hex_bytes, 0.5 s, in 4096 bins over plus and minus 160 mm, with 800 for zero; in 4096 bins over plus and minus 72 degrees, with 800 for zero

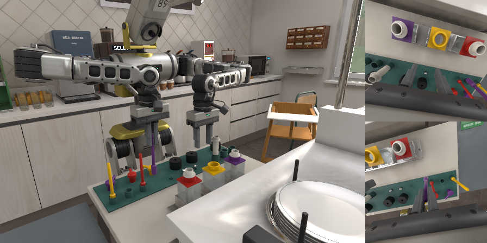R -104 272 666, -1 100 0, -80 0 -61, 9. L 65 312 741, 0 100 -1, -80 0 -60, 44. Base. Camera 1279, -1 30 95, 100 2 0

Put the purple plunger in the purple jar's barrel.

ACF2EA677800800800FFF52C3367EF8008008009AB800800800
